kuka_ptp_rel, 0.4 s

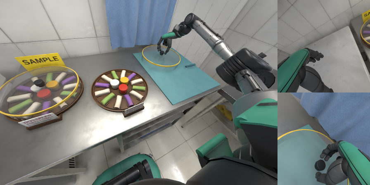R joints 93 58 -65 51 92 -65 -28, 669 -492 85, 0 0 -100, 96 27 0, 38, tips 15 20 124, 23 73 126, 6 73 125, -10 40 66, -21 39 60. L joints 120 109 -57 119 91 -102 27, 337 480 299, 0 0 -100, -94 -33 0, 96, tips 15 12 123, 21 -106 124, 4 -106 125, -13 -107 122, -28 -104 102. Torso joints 155. Base. Head -26 38. Camera 180 -38 388, 53 -34 -77, -43 -90 11

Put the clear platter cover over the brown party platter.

R: PTP_REL {A1 -0.59, A2 0.03, A3 0.06, A4 0.16, A5 0.08, A6 0.52, A7 -0.02}
R: GRIP(22.9)
R: SET_thumb({thumb_x 0.1, thumb_y 5.2, thumb_z 0.0})
R: SET_index({index_x 0.0, index_y -6.4, index_z 0.0})
R: SET_middle({middle_x 0.0, middle_y -6.4, middle_z 0.0})
